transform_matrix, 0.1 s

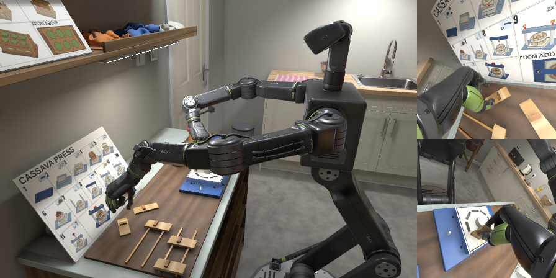R 499 -45 114, -3 9 -100, -67 73 8, 0, tips 15 39 124, 16 57 126, 6 45 63, -10 43 56, -22 42 51. L 660 368 85, 0 0 -100, -79 -61 0, 18, tips 15 -24 124, 15 -70 125, 7 -43 74, -10 -40 66, -21 -39 59. Base. Camera 161 1078 699, 25 -88 -40, -96 -27 0
right matrix: -0.738 -0.675 -0.028 0.499 -0.674 0.733 0.087 -0.045 -0.038 0.083 -0.996 0.114; gripper: 0.000; thumb: 0.015 0.039 0.124; index: 0.016 0.057 0.126; middle: 0.006 0.045 0.063; ring: -0.010 0.043 0.056; little: -0.022 0.042 0.051
left matrix: 0.613 -0.790 0.000 0.660 -0.790 -0.613 -0.002 0.368 0.002 0.002 -1.000 0.085; gripper: 0.018; thumb: 0.015 -0.024 0.124; index: 0.015 -0.070 0.125; middle: 0.007 -0.043 0.074; ring: -0.010 -0.040 0.066; little: -0.021 -0.039 0.059
base: 0.000 0.000 0.000

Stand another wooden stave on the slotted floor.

right matrix: -0.738 -0.674 -0.043 0.501 -0.675 0.736 0.050 -0.041 -0.002 0.066 -0.998 0.110; thumb: 0.016 0.051 0.120; index: 0.018 0.046 0.122; ring: -0.010 0.044 0.055
left matrix: 0.613 -0.790 0.000 0.660 -0.790 -0.613 -0.002 0.369 0.002 0.002 -1.000 0.085; gripper: 0.019; index: 0.015 -0.071 0.125; ring: -0.010 -0.041 0.065; little: -0.021 -0.039 0.060
